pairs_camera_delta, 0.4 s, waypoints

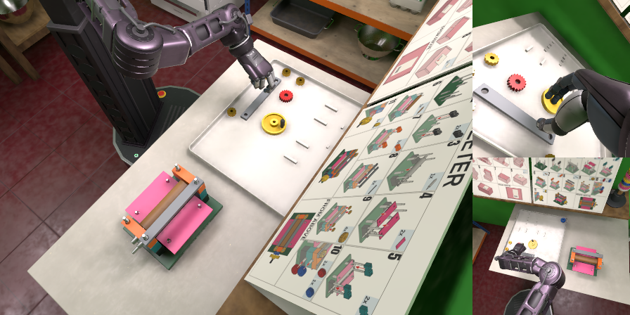R 68 -207 921, 5 47 88, 79 52 -32, 33, tips 12 17 104, 20 62 105, 5 62 105, -8 33 56, -18 32 50. Base. Camera 802, -4 -48 -88

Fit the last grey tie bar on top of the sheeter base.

position x=+7 y=-1 z=+25 rotation rx=+0.1 ry=+0.0 rz=-0.1 grip=+1 thumb thumb_x=+0 thumb_y=+0 thumb_z=+0 index index_x=+0 index_y=+1 index_z=+0 middle middle_x=+0 middle_y=+0 middle_z=+0 ring ring_x=+0 ring_y=+0 ring_z=+0 little little_x=+0 little_y=+0 little_z=+0 | base forward=+0 left=+0 turn_left=+0.0
